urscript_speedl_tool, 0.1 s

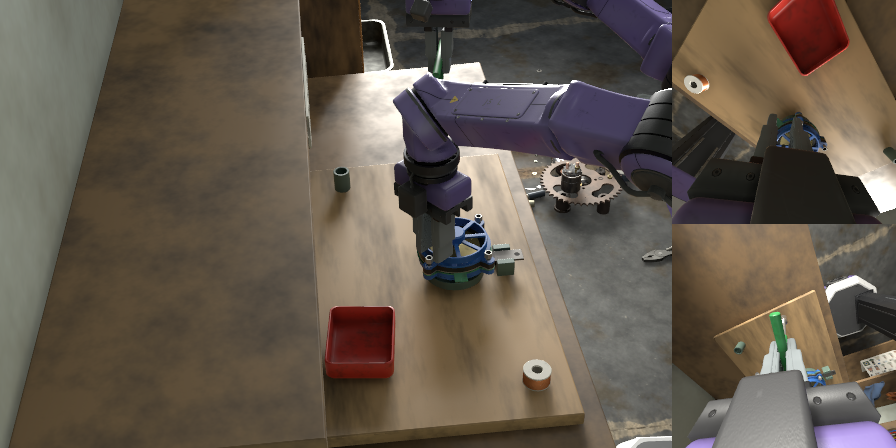R 107 767 1364, 0 100 -1, 98 0 -18, 11. L 70 842 1009, 1 100 -1, -65 1 76, 21. Base. Camera 982, -5 62 78, 100 7 0

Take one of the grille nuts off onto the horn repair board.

speedl(in_tool([0.004, 0.002, 0.001, 0.00, 0.00, 0.00]), a=5) # right
rq_move(255) # right
speedl(in_tool([-0.031, 0.052, 0.078, -0.01, -0.02, -0.27]), a=5) # left
rq_move(198) # left
set_base([0.000, 0.000, 0.00])
